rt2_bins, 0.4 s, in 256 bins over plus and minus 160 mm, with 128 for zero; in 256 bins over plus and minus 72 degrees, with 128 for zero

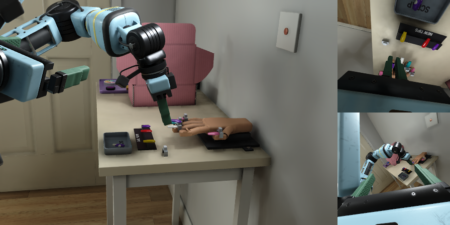R 387 -96 297, 37 93 -7, 88 -37 -29, 110. L 608 225 85, 27 2 -96, -8 100 0, 9. Camera 506 -648 399, 12 94 -32, 99 -11 4

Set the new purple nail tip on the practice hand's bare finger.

0 128 128 128 128 128 128 0 130 128 125 127 128 127 235
